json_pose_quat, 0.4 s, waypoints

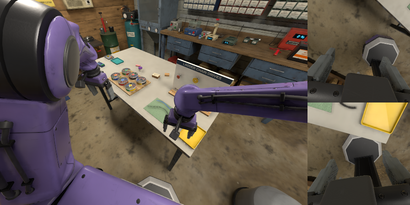R 358 -10 972, 0 0 -100, 0 -100 0, 94. L 417 392 1027, 0 0 -100, 0 -100 0, 94. Base. Camera 125 24 1394, 64 20 -74, 30 -95 0
{"right": {"position": [0.358, -0.010, 0.972], "rotation": [0.000, -1.000, -0.001, 0.000], "gripper": 0.094}, "left": {"position": [0.417, 0.392, 1.027], "rotation": [0.000, 1.000, 0.000, 0.000], "gripper": 0.094}, "base": [0.000, 0.000, 0.000]}

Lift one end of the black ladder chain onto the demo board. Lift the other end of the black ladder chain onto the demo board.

{"right": {"position": [0.375, -0.010, 0.963], "rotation": [0.000, -0.998, -0.066, 0.000], "gripper": 0.053}, "left": {"position": [0.444, 0.360, 1.013], "rotation": [0.001, 0.996, -0.085, 0.000], "gripper": 0.054}}
